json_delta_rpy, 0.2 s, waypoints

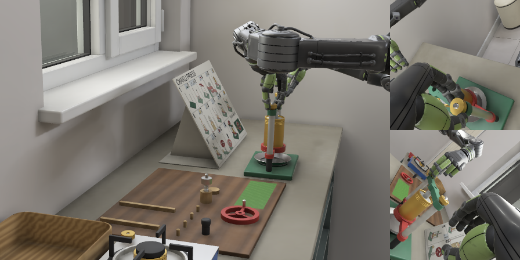R 553 -133 207, 11 59 -80, -15 80 58, 30, tips 15 25 124, 21 69 125, 4 70 125, -12 70 122, -28 72 109. L 455 129 215, 3 0 -100, 20 98 1, 19, tips 15 -27 124, 24 -61 126, 6 -62 125, -10 -43 56, -22 -42 51. Base. Camera -394 1657 588, 57 -78 -25, -80 -60 2

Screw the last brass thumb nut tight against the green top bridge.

{"right": {"position": {"x": -0.1, "y": -0.3, "z": 0.0}, "rotation": {"roll": -0.8, "pitch": -0.2, "yaw": 0.1}, "grip": 0.32, "thumb": {"thumb_x": 0.0, "thumb_y": -0.4, "thumb_z": 0.1}, "index": {"index_x": 0.0, "index_y": 0.7, "index_z": -0.2}, "middle": {"middle_x": 0.2, "middle_y": 0.2, "middle_z": -0.2}, "ring": {"ring_x": 0.0, "ring_y": -0.1, "ring_z": 0.0}, "little": {"little_x": 0.1, "little_y": -0.1, "little_z": 0.0}}, "left": {"position": {"x": 0.0, "y": -0.2, "z": -0.2}, "rotation": {"roll": 0.0, "pitch": 0.0, "yaw": -16.2}, "grip": 0.06, "thumb": {"thumb_x": -0.6, "thumb_y": -5.7, "thumb_z": -1.0}, "index": {"index_x": -1.1, "index_y": 4.4, "index_z": -1.1}, "middle": {"middle_x": 0.0, "middle_y": 3.2, "middle_z": -1.1}, "ring": {"ring_x": -0.2, "ring_y": 0.5, "ring_z": 0.0}, "little": {"little_x": 0.4, "little_y": 0.0, "little_z": -0.1}}, "base": {"forward": -0.1, "left": -0.2, "turn_left": 0.0}}
